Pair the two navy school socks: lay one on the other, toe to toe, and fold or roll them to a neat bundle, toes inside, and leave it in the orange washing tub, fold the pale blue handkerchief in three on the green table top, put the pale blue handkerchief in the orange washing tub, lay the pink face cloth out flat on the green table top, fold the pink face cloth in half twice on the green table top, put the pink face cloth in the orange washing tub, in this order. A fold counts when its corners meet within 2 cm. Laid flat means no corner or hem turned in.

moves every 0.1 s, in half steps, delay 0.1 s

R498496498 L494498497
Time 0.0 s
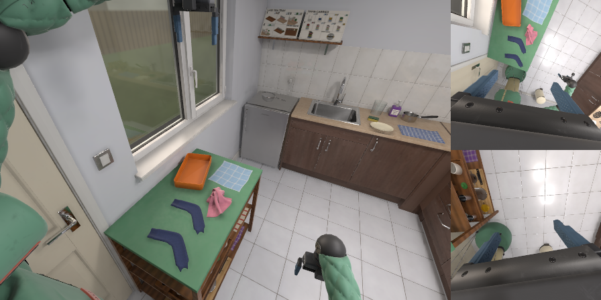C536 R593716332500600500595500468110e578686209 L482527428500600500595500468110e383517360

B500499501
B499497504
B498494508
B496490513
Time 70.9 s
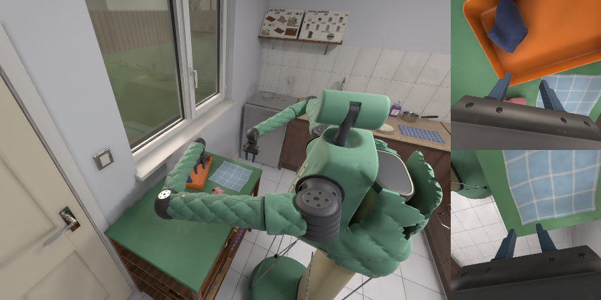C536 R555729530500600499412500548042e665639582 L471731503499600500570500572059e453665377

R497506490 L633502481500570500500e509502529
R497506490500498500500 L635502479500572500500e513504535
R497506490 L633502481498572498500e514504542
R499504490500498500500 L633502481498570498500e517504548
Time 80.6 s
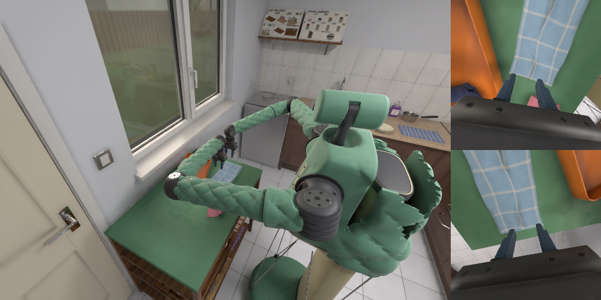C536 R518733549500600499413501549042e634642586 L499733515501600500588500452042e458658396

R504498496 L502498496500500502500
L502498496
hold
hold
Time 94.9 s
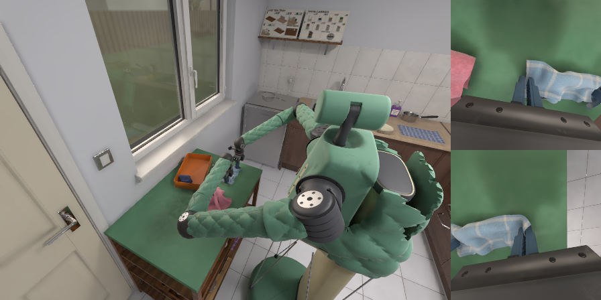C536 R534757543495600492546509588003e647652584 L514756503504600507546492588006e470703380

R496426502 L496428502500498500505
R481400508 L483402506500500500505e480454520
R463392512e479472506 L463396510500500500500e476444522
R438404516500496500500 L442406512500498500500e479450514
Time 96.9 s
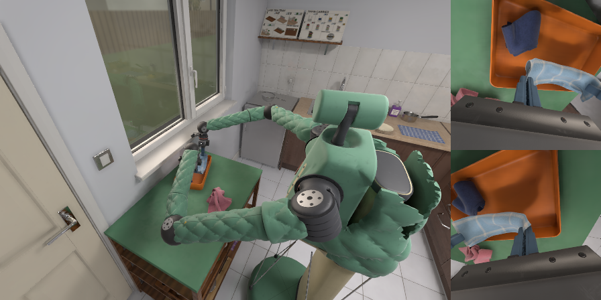C536 R469732548496597478516522596003e595653579 L461731503503598522515478596002e459689365

R500498498
L500498500
hold
hold
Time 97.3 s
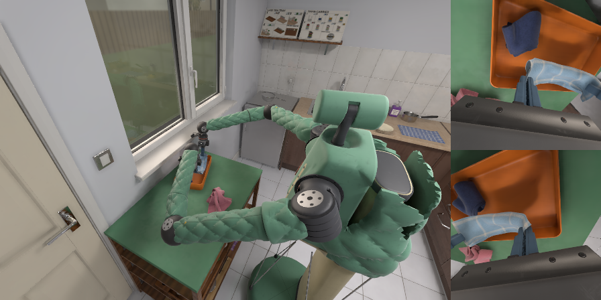C536 R468732548497597478516522596003e594653579 L461732503503598522515478596002e459690365

hold
hold
R498530498 L500530498
R496564498 L498564498500498500500
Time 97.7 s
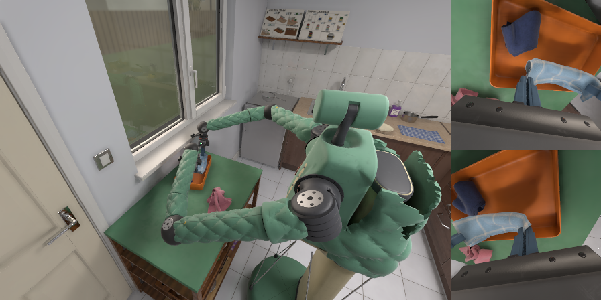C536 R469732548496597478516522596003e594653579 L461732503503598522515478596002e459689365

R498584498 L498584498
R498576500e474538483 L498578498e519532510
R502564498e473532485 L502566498e515526512
R502548496e475528485 L502548498e513522511
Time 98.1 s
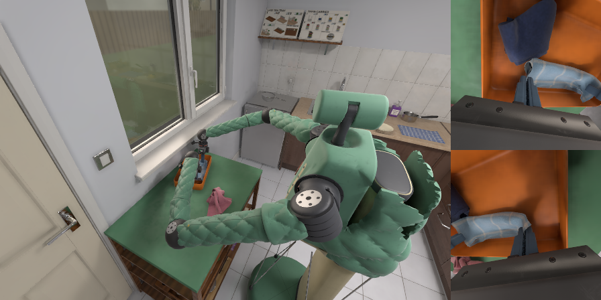C536 R468750548497597478516522596003e592660577 L460749504503598521515478597002e462696365

R502524498 L502526496
hold
R502498496
hold
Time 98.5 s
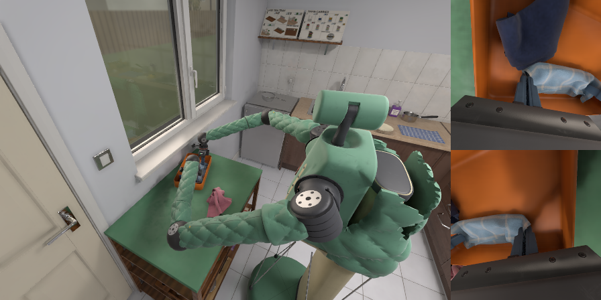C536 R468754548496597478516522596003e591662576 L461754503503598522515478596002e464699365

R500498498
R500498498500498500500
R500498498500498500533 L500500498500500500534
hold
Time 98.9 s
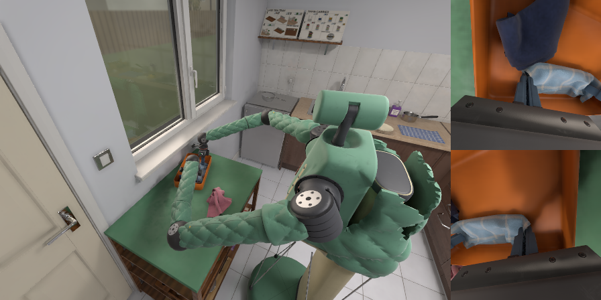C536 R468755548497597478515522596003e591662576 L461754504503598522515478596002e464699365

hold
hold
L502494498
hold
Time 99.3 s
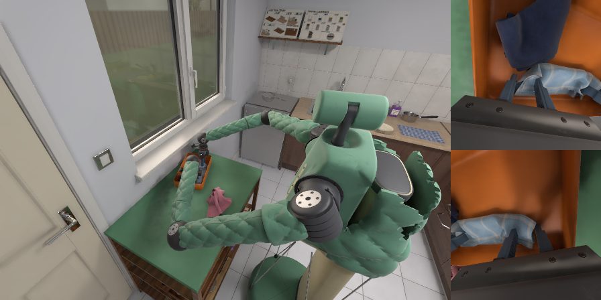C536 R468755548497597478515522596036e591663576 L461755504503598522515478596036e464699365

hold
hold
hold
hold
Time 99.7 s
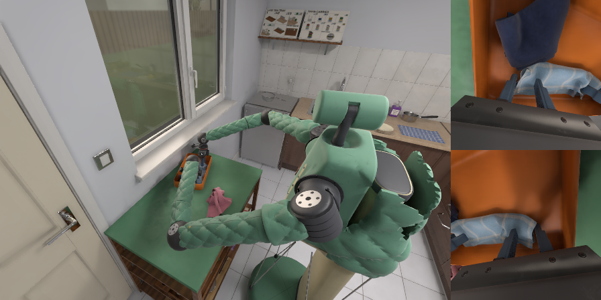C536 R468755548497597478515522596036e591662576 L461754504503598522515478596036e464699365

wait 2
R502478498 L500478496
R504444502 L499446492
R508414501 L500416484500502500500
R515394489e507462511 L503396472500504500500e477458492
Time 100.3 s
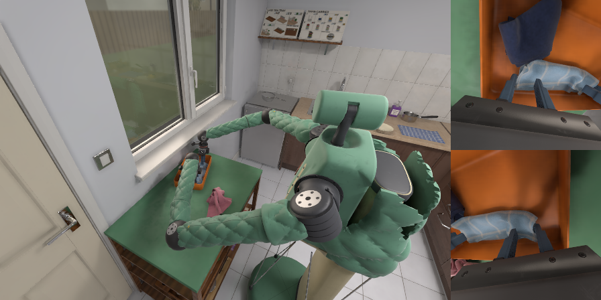C536 R468748549497597478515522596036e592661576 L460748503503598522515478596036e463697364

R525410468502488502500 L510412461500522504500
R533450449506474505500 L517452453497554512500
R541484428508462505500 L520486444494578516500
R549494416508458505500 L522494438496586516500
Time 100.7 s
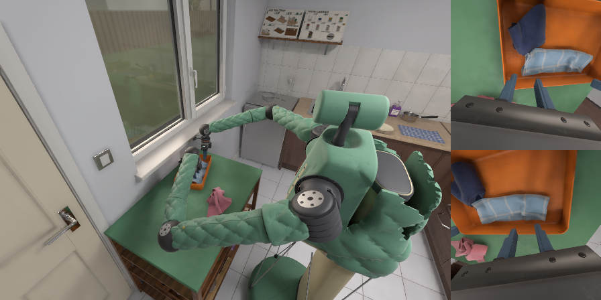C536 R474734541497598480502520598036e597653579 L463733495503598520540481589036e458689358

R553494411507458507500e502500500 L525496430496586516500e482468456
R553494411507460507500e500498500 L527492428496584516500e482464456
R553492409508460505500e492502497 L529492427495584514500
R553494409506460503500e490506497 L529494427495584512500
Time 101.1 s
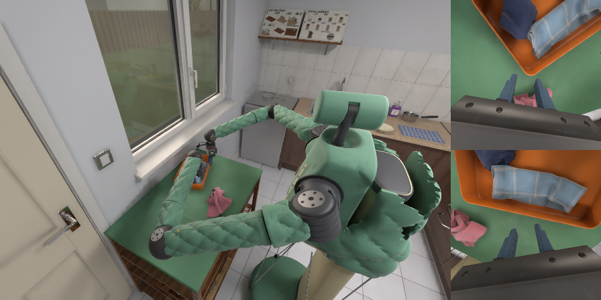C536 R485733523497599485472514595036e600652580 L468733480502599515587491548036e454682347

R554494407506458503500e482506494 L527494426495586510500
R553494409506458503500e480506494 L527494428495586510500
R554494407506458503500e477504494 L527494426495586510500
R553494411506460503500 L529494429495584510500
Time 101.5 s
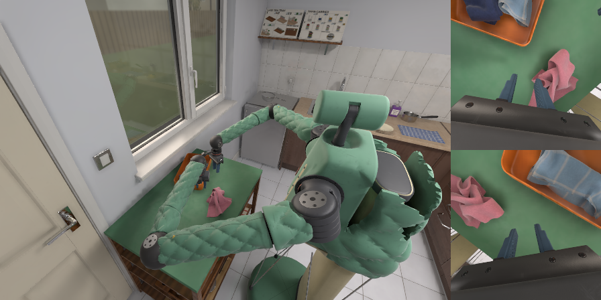C536 R496732504499599489444508583036e599652580 L474732465502599511599499487036e451675336

R553494409506458503500 L527494428495584510500
R553494411506458503500 L527494428495586508500
R553494409506458501500 L527494426493586505500
R551494409506460501500e446504481 L527494428494586503500e498468462
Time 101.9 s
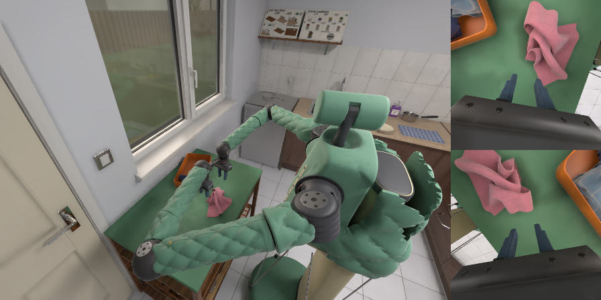C536 R507731485499600494421503562036e594653579 L479731450501600506572504431036e450669326

R549494416506462501500e444502480 L527494432494580503500e499468466
R546494422506464501500e446504479 L524494438496572504500e500472464
R541494432506470501500 L521496446496564502500
R534494445504476498500 L517496455496554502500
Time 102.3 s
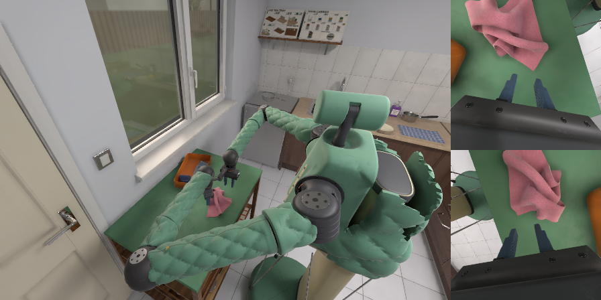C536 R517731468499600498408500538036e584654575 L485731437500600502524502403036e450662316

R524496462502482498500 L511496469496536502500
R512498483 L507496487498516500500
hold
R502498500
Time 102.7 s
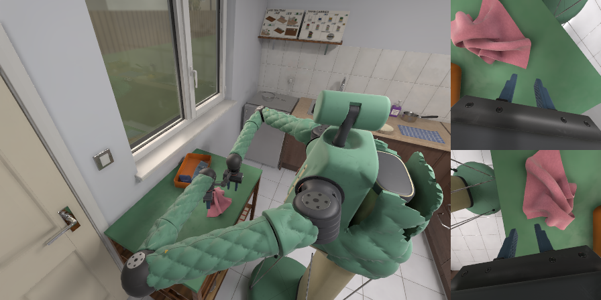C536 R521730462500600500404500529036e577655572 L486730431500600500502500400036e450659312

L502498500
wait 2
R502498500
L504496500
hold
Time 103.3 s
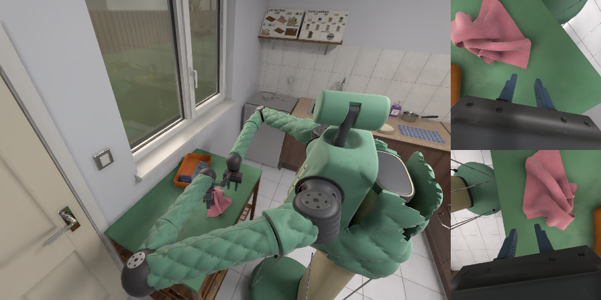C536 R521730462500600500404500529036e577655572 L486730431500600500502500400036e450659312

hold
L502498498
R502502498500500502510 L502504498500500502510
R496526498502500504500 L506528505502500500500
R490556495502500504500 L509554511506500501500
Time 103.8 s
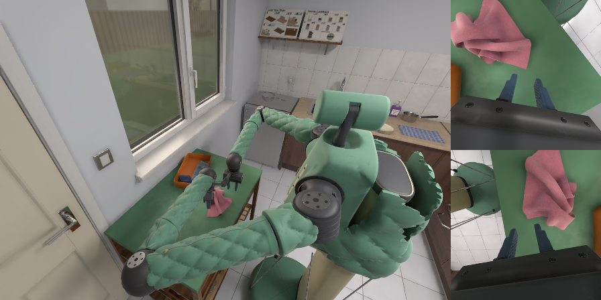C536 R521731462500600500404500529036e578655572 L487731432500600500502500400044e450659312

R486576495501500506500 L509574513508500501500
R486580495501500508500e491542485 L509580513508500501500
R490576495503500508500 L509576511508500501500
R492562495 L507564507
